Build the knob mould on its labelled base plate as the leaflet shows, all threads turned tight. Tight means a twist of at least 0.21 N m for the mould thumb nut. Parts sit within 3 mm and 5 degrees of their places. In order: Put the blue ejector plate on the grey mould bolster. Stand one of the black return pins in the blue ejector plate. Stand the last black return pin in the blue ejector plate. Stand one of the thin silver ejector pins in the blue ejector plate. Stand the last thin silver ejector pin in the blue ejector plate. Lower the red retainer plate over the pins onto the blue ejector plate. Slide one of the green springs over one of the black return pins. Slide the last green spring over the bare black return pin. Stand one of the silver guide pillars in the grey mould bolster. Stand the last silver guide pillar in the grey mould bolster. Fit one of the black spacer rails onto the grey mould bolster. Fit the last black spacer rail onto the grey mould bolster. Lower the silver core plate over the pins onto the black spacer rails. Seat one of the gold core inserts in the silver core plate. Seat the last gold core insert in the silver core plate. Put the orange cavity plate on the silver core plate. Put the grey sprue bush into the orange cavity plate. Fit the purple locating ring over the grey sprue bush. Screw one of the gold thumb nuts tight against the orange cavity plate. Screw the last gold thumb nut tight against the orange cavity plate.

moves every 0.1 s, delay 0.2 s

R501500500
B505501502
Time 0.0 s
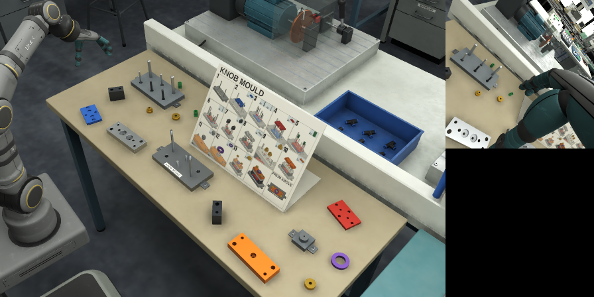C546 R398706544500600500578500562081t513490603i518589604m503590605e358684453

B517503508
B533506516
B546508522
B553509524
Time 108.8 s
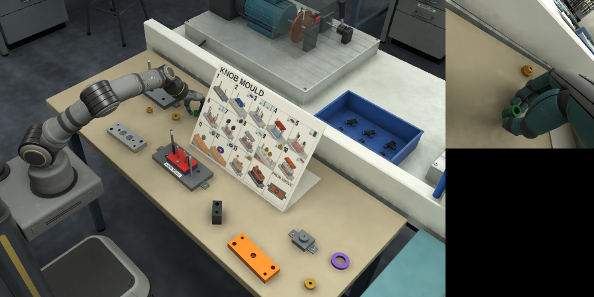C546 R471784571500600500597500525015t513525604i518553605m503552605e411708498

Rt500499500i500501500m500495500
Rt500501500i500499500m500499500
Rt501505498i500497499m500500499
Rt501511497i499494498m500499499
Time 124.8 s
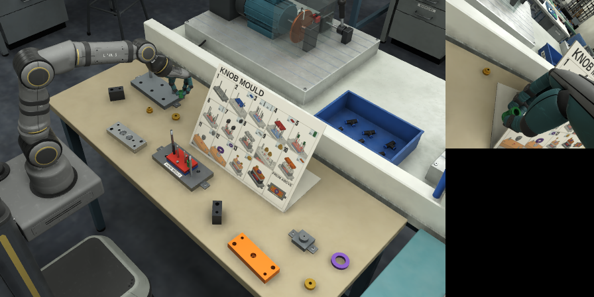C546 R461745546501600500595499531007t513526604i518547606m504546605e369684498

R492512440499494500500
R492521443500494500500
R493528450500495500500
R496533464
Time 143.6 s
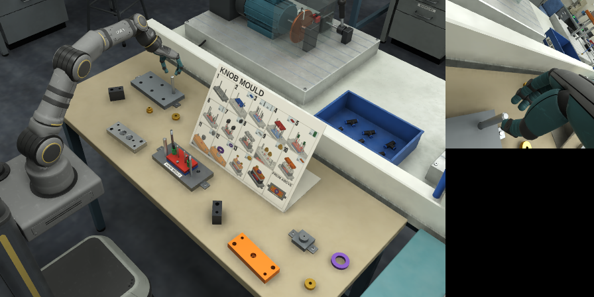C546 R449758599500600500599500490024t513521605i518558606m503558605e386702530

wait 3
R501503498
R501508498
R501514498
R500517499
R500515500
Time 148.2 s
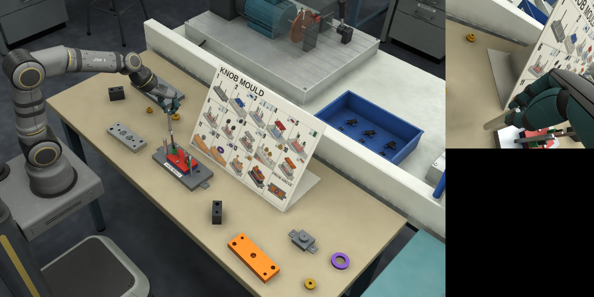C546 R451757543500600500599500490005t512530605i517549607m503547606e366684498

hold
R501500501
hold
R501500501
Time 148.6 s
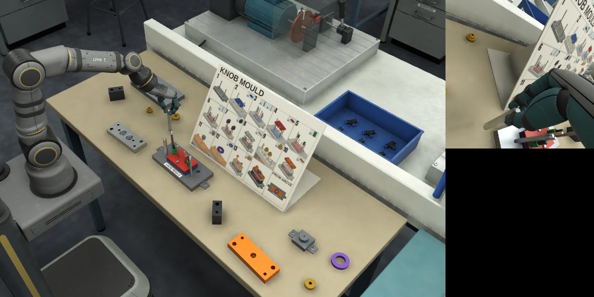C546 R451758543500600500599500490005t512530605i517549607m503547606e366684498

hold
hold
B500497500
B500487500
B500472500
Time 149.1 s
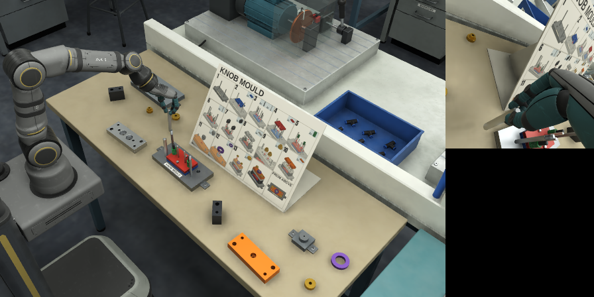C546 R451758544500600500599500490005t512530605i517549607m503547606e366684498

B499457501
B499447501
B499440501
B499437501
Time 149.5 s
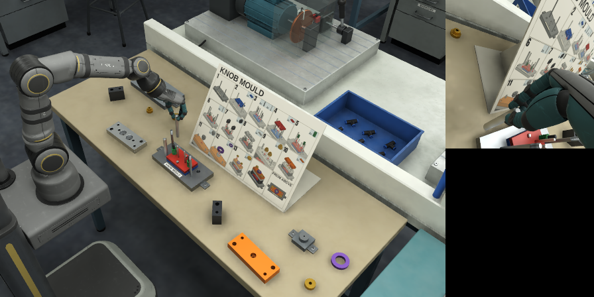C546 R460758534500600500599500490005t512530605i517549607m503547606e373684491

B499439501
B499445501
B500455501
B500467500
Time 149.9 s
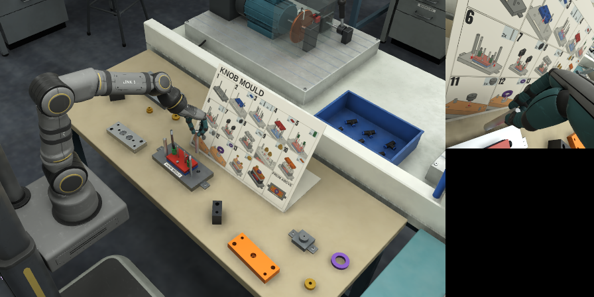C546 R479758514500600500600500490005t512530605i517549607m503547606e394684468

B500482500
hold
hold
hold
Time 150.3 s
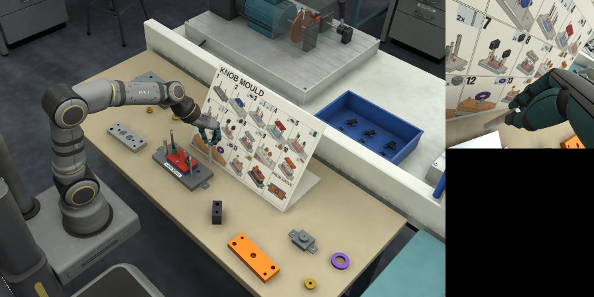C546 R485758508500600500600500490005t512530605i517549607m503547606e401684462

hold
R499499498
R491497491500500498500
R483496483499500496500
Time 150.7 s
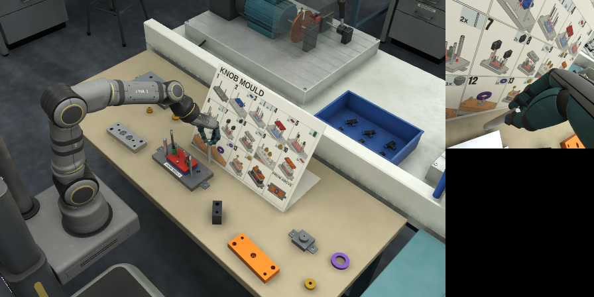C546 R485758508500600500600500490005t512530605i517549607m503547606e401684462

R477499477499500495500
R477505477498500496500
R484508484
R493508492499500499500
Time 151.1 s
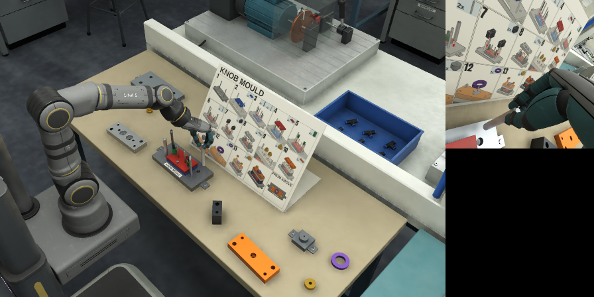C546 R478757501505600499599494491005t512530605i517549607m503547606e391684456

R499505498
hold
hold
hold
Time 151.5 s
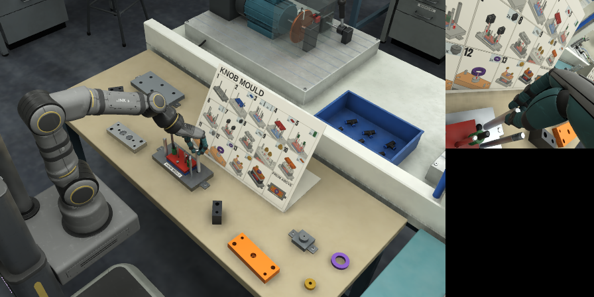C546 R476760499507600498599493491005t512530605i517549607m503547606e389684455

R501498500504500502500
R502496500507500504500
R502497500506500504500
R502500500
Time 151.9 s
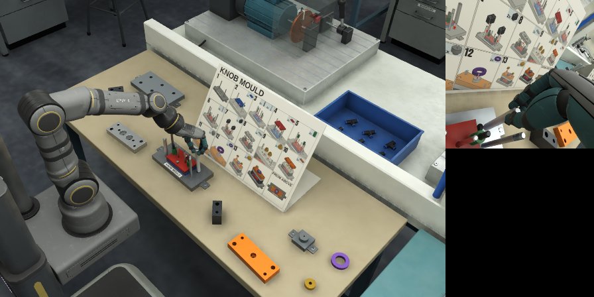C546 R476759499504600502599496490005t512530605i517549607m503547606e389684455

R501502501
hold
hold
hold
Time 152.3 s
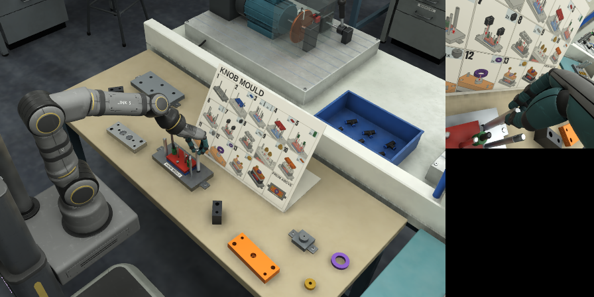C546 R476759499502600505600498490005t512530605i517549607m503547606e389684455

R501500500501500500500
R501501500
R501502499501500500500
R501504499501500500500
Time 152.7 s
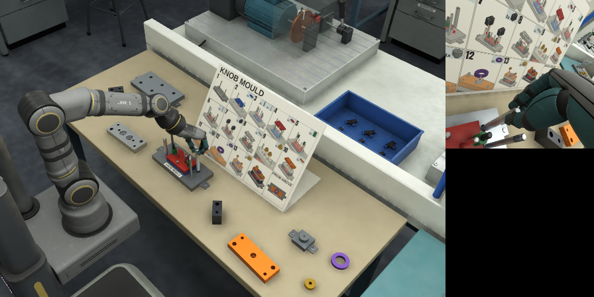C546 R476760499502600505600498490005t512530605i517549607m503547606e389684455

R501506500
R500507500
R500507500
R500507500
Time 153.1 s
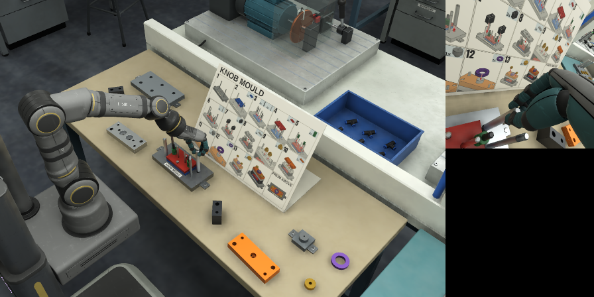C546 R476762499503600506600498490005t512530605i517549607m503547606e390684455

R501506500
R501506500
R501505500
hold
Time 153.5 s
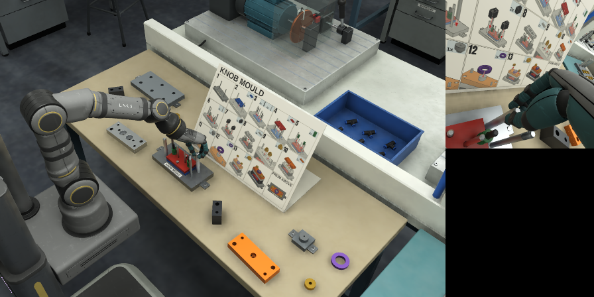C546 R476764499502600506600498490005t512530605i517549607m503547606e390684455

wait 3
Rt499502499
Rt500501500i500499500m500499500
R501499500t500499500i500501500m500501500
R501497500
R500491501t500499500i500502500m500502500
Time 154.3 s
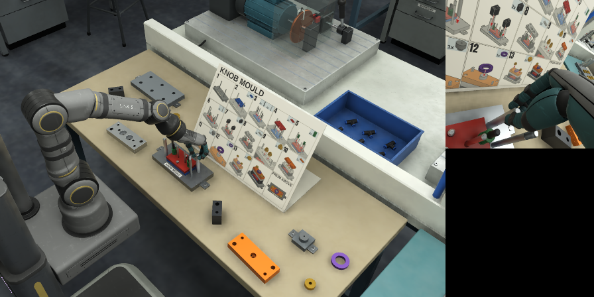C546 R476765499503600506600498490006t512529606i517549607m503547606e391684456

R498485503t500498500i500503500m500503500
R490482512499499500500t500496500i499505500m500505500
R482484524499498501500t500492499i500509499m500509499
R472488536499496501500t501488499i500512498m500513499
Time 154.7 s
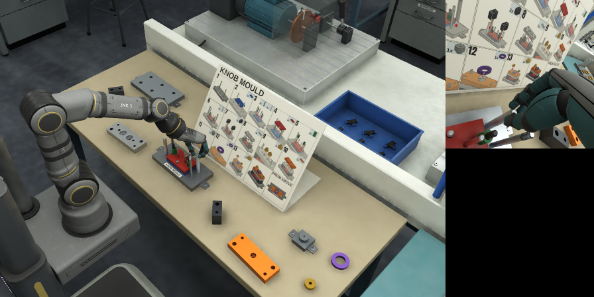C546 R475761500503600506599498490010t512528606i517551607m503550606e389684455

R465491544499495500500t501485499i501514499m501515500
R461494548499495500500t501483499i501516499m501517500
R460496549499495500500t500482500i501517500m500518500
R460497550500495501500t500482500i501517500m500518500
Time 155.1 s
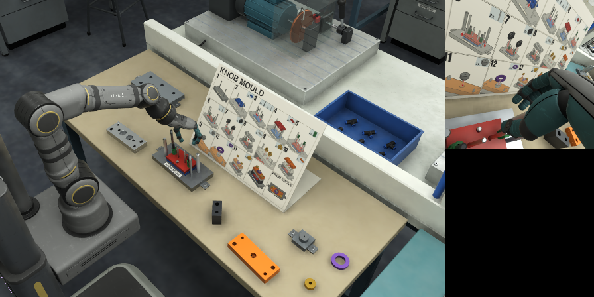C546 R465757513502600505600498495037t513515605i517564606m503564606e388684455

R460498549500495501500i500512500m500512500
R460499549499495501500
R461500549499495501500
R461501550499495501500
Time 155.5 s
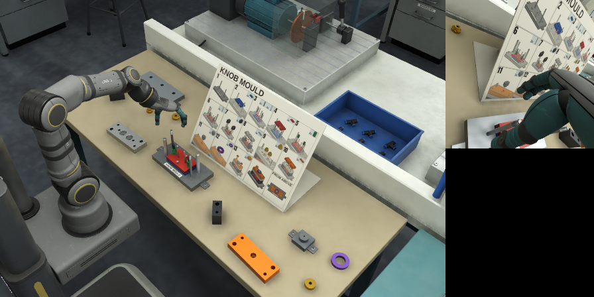C546 R452756529502600504600498500074t513496605i518582606m503582606e390684458

R461502549500495500500
R460503549500495500500
R460503549500495500500
R460504549500495501500
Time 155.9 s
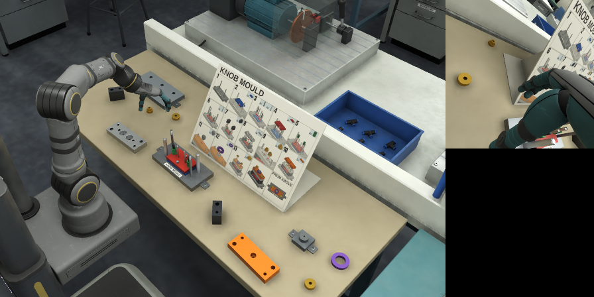C546 R435756549501600503600498507077t513494605i517584605m503584606e399685471

R461505549500495501500
R461507549500495501500
R461508549500495500500
R461510548500495500500
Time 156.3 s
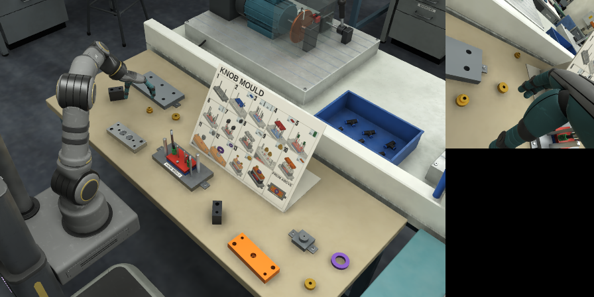C546 R420758567501600502599499513077t513494605i517584606m504584606e404691487

R461512547500495500500
R462515546500495501500
R464519544500496501500
R472523535500497500500
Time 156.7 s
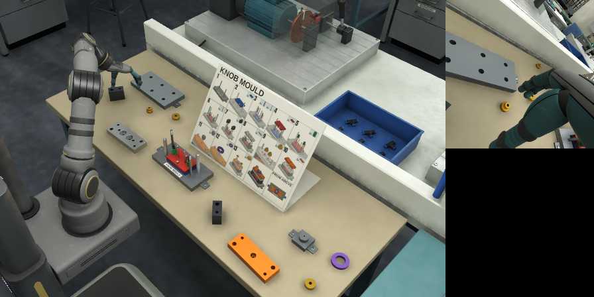C546 R406762584501600501598499519077t513494605i517584606m504584606e401704504

R481524524500497500500
R491519513
R497512505
R500506501
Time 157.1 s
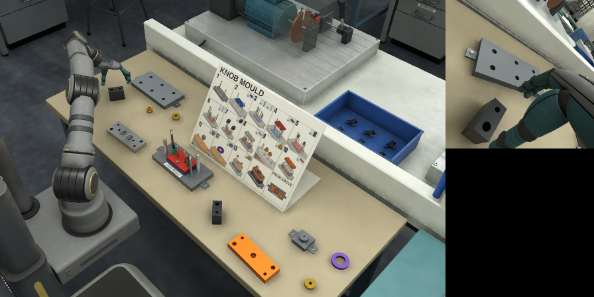C546 R395770596500600499597500523077t513494605i517584606m504584606e395716514

hold
hold
hold
hold
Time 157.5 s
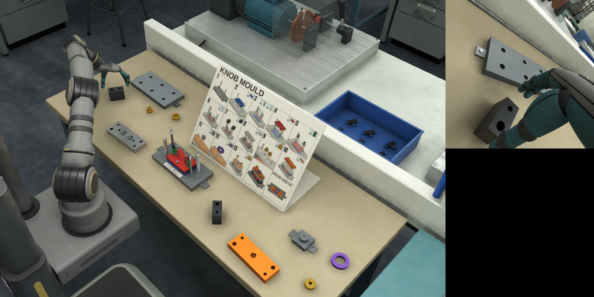C546 R395772597500600500597500523077t513494605i517584606m504584606e394716514

hold
R501499499
R502499498
hold
R501499499
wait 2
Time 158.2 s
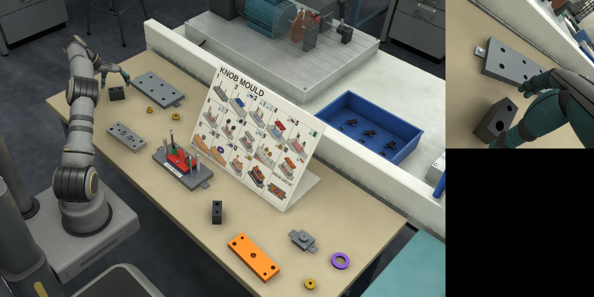C546 R395772597500600500597500523077t513494605i517584606m504584606e395716514

hold
R501506499t500504500i500496500m500496500
R502513499
R502518499i500496500
R501518499t500503500i500496500m500496500
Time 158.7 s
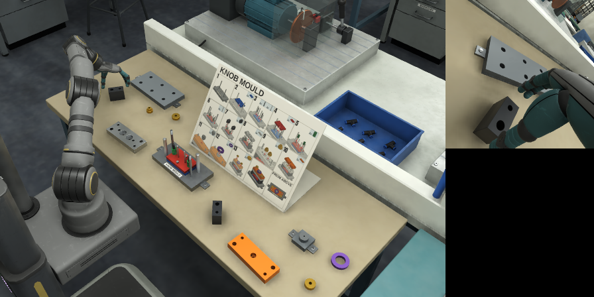C546 R395774597500600500597500523071t513497605i517581606m504581606e395716514

R501512499t500503500i500496500m500496500
Rt500504500i500496500m500496500
Ri500496500m500496500
Rt500503500i500496500m500495500
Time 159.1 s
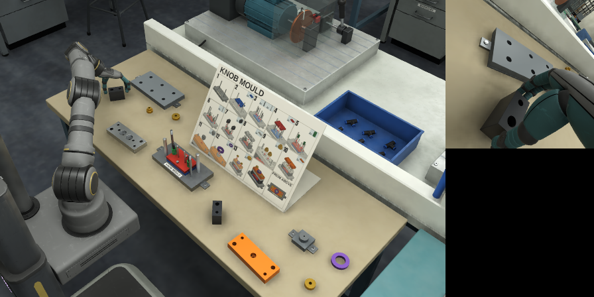C546 R395779597500600500597500523063t513501605i517576606m504577606e395717514

Rt500503500i500496500m500495500
Rt500503500i500496500m500495500
Rt500503500i500496500m500495500
Rt500503500i500496500m500495500
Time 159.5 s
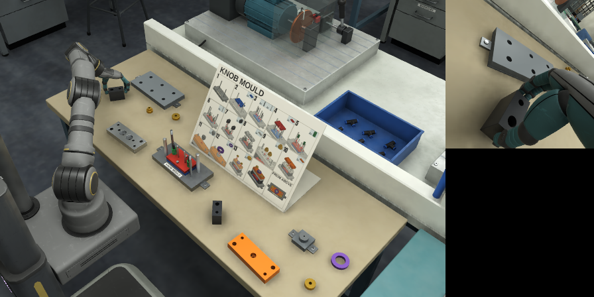C546 R395779597500600500597500523055t513504605i517571606m504571606e395717514

Rt500504500i500498500m500498499
Rt500516499i500491499m500495499
Rt501528496i500484498m500492498
Rt502531495i500482497m500490498
Rt502532494i500480497m500487498
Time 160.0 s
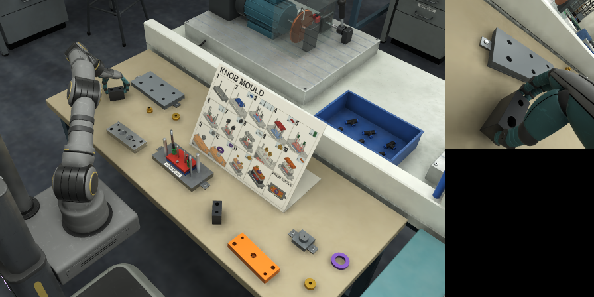C546 R395779597500600500597500523051t513506605i517569605m504570605e395717514

R501497499i500480496m500487497
R503487496e505494497
R507476491500499500500i499480496e510485490
R516467479500496500500
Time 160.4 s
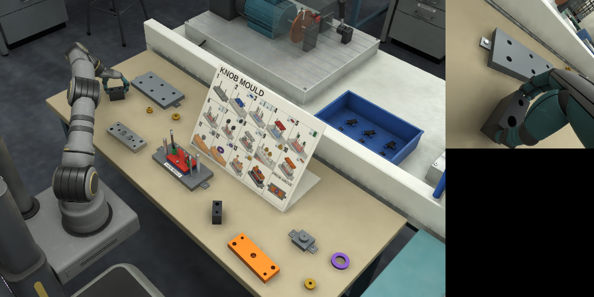C546 R395778596500600500597500523050t513506605i518569605m504569605e396717514

R525465467500493500500
R531467457500492500500
R534471453500491500500
R535476451499491500500
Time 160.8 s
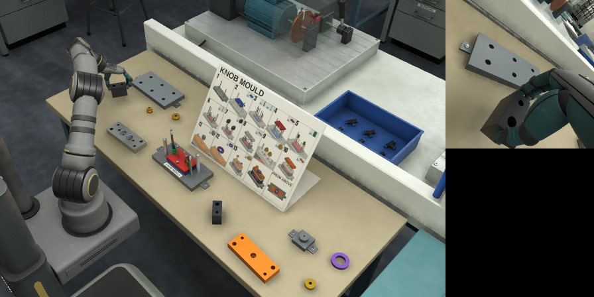C546 R403767586500600501595499530050t513506605i517569605m503569605e403702502

R536479450499490500500
R537481449499490500500
R537481449499490500500
R537482449499490500500
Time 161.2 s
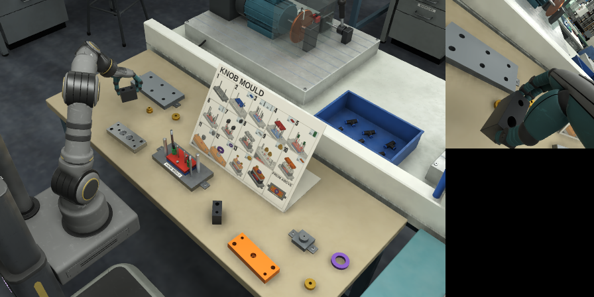C546 R414760571500600501592499540050t513506605i517569605m503569605e404691486

R537484450499490500500
R537485450499490500500
R538486450500491500500
R538486449500490500500
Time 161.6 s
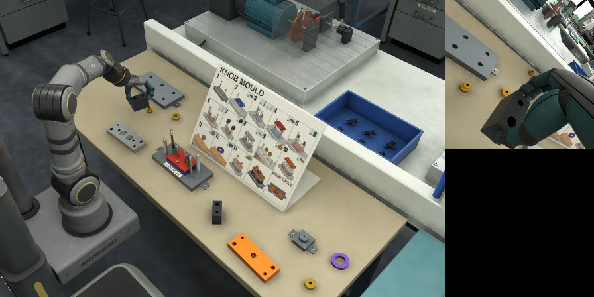C546 R429753550500600500585500553050t513506605i517569605m503569605e391684461

R538487449499490500500
R538488449499490500500
R536490451499490500500
R532493457499491499500
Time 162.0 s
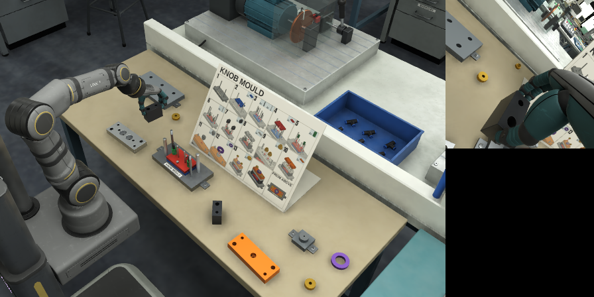C546 R442749532500600501578500563050t513506605i517569605m503569605e383685448

R525496467499493499500
R516501480499496500500
R507504492
R503504498
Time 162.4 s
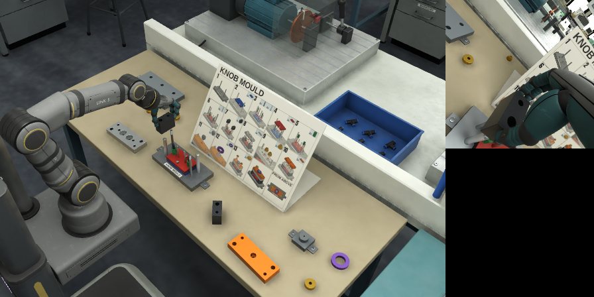C546 R452747519500600501571499570050t513506605i517569605m503569605e382687442

hold
hold
hold
hold
hold
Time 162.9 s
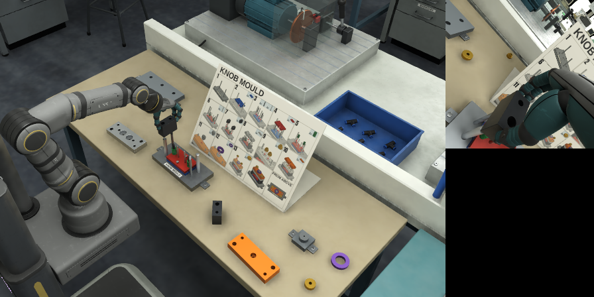C546 R452748518500600500571500570050t513506605i517569605m503569605e383686442

hold
R500500501
hold
hold
R501500500
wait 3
R501500500502500502500
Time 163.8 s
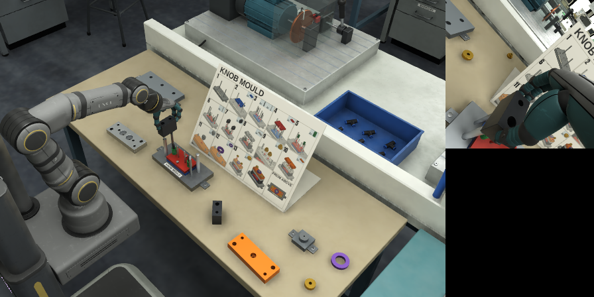C546 R452748518500600500571500570050t513506605i517569605m503569605e383686442

R502502500502500503500
R502504500
R501506500
R500506501
R500506501
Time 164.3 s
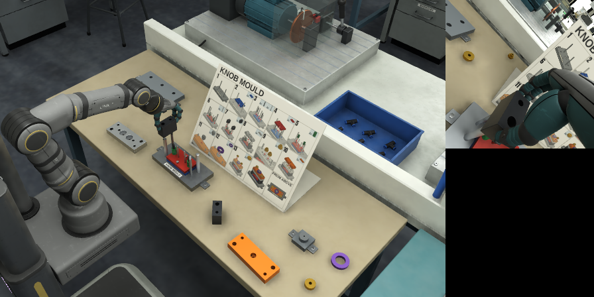C546 R452750518498600502571501570050t513506605i517569605m503569605e384686442

R501506500
R501506500
R501506500
R501506500
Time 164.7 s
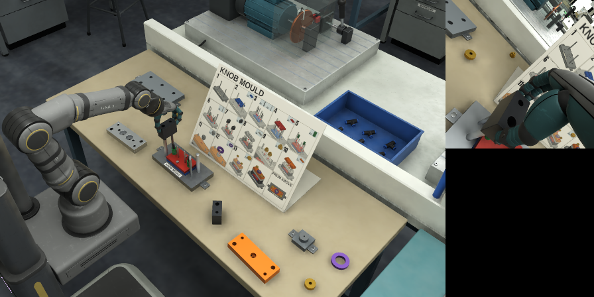C546 R452752519498600502571501570050t513506605i517569605m503569605e384686443

R501506500
R501505500
R501503500
R501502500
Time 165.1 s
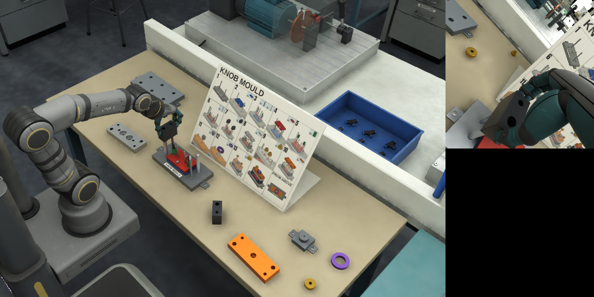C546 R452754519498600502571501570050t513506605i517569605m503569605e385686443

hold
hold
hold
R500504500
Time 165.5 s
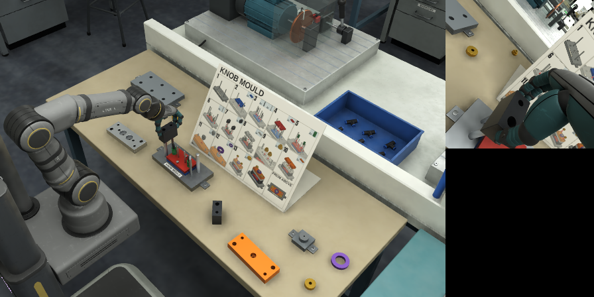C546 R452755519498600502571500570050t513506605i517569605m503569605e385686444

R501510500
R501522500
R501531500
R501539500
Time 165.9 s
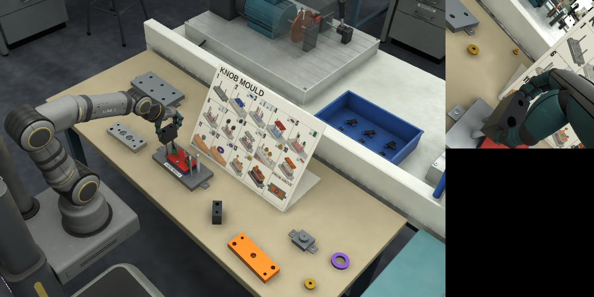C546 R452758519498600502571500570050t513506605i517569605m503569605e385686444

R501539500
R501530500
R500518500
R500508499
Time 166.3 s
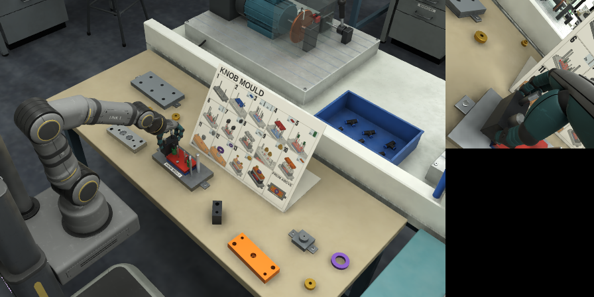C546 R452771519498600501571501570050t513506605i517569605m503569605e389684449

hold
R501501500
hold
Rt503532493m501489498
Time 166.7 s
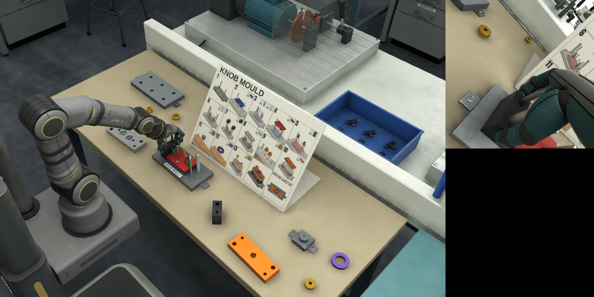C546 R452775519498600502571500570050t513506605i517569605m503569605e391684451

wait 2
Rt502524497i500485498m500491499
R501499500t500508500i500495500m500497500
Rt500499500i500501500m500501500
R501498500t500499500i500501500
Rt500499500i500502500m500502500
R501496500t500498500i500502500m500502500
R501490500t500495500i500507500m500506500
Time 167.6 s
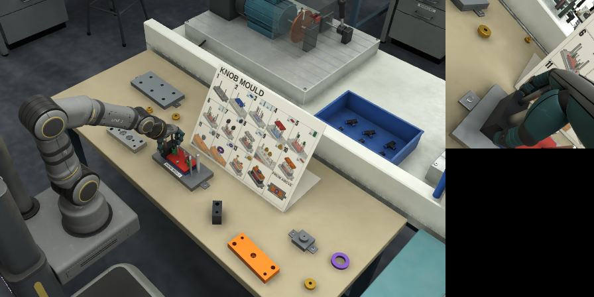C546 R452774519498600502571500570054t513504605i518571605m504571606e391684451

R501481500t499490500i500512500m500511500
R501472499i500511500m499511500
R503467496500499500500t500496500
R511469484500494500500
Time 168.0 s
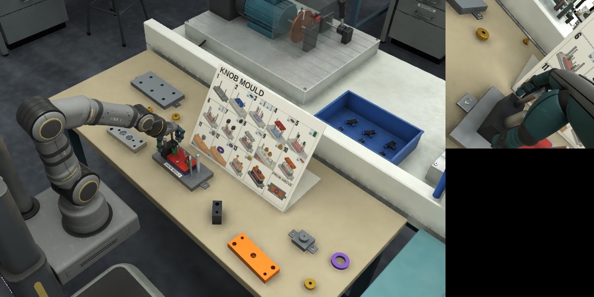C546 R452770518498600502571500570070t513496605i518580606m504578606e389685448

R519475470500489500500
R528483456500484500500
R534489449500481499500
R537495445500480499500
